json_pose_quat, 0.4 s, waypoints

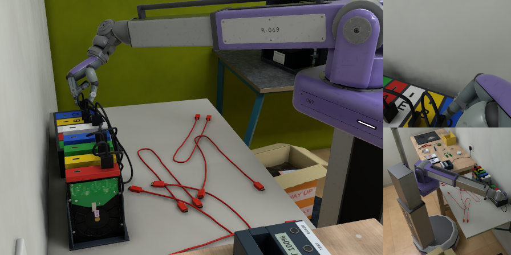R 483 -579 118, 14 52 -84, 97 -26 -1, 2, tips 16 32 122, 15 66 123, 7 32 69, -7 29 63, -17 31 56. Base. Camera 912 569 604, -52 -74 -43, -82 57 2
{"arm": {"position": [0.483, -0.579, 0.118], "rotation": [0.173, -0.763, -0.582, -0.222], "gripper": 0.002, "thumb": [0.016, 0.032, 0.122], "index": [0.015, 0.066, 0.123], "middle": [0.007, 0.032, 0.069], "ring": [-0.007, 0.029, 0.063], "little": [-0.017, 0.031, 0.056]}, "base": [0.000, 0.000, 0.000]}

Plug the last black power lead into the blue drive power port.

{"arm": {"rotation": [0.172, -0.764, -0.581, -0.222], "gripper": 0.000, "thumb": [0.017, 0.043, 0.119], "index": [0.017, 0.055, 0.120], "ring": [-0.008, 0.029, 0.063], "little": [-0.017, 0.032, 0.057]}}
